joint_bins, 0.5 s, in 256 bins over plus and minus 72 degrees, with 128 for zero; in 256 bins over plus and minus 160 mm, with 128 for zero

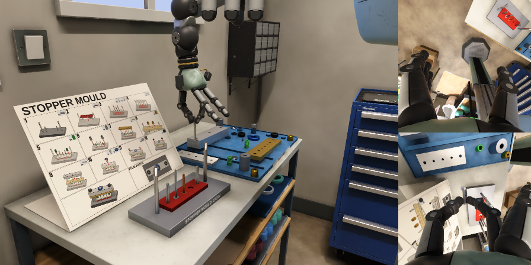R joints 91 41 -111 95 -71 7 -9, 505 -229 178, -12 6 -99, -89 44 14, 3, tips 0 -11 145, 23 101 131, 0 10 147, -23 95 136. L joints 150 50 -125 136 -74 35 -100, 373 241 446, 0 0 -100, 0 -100 0, 126, tips 0 76 145, 23 -74 147, 0 -74 147, -23 -74 147. Torso joints 933. Base. Camera 355 640 418, 15 -94 -31, -99 -15 1

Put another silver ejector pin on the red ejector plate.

125 101 130 113 130 144 141 0 128 128 128 128 128 128 128 128 128 128 128 128 127 128 128 128 128 127 128 255 128 128 128 128 128 128 128 128 128 128 128 128 131 128 128 128
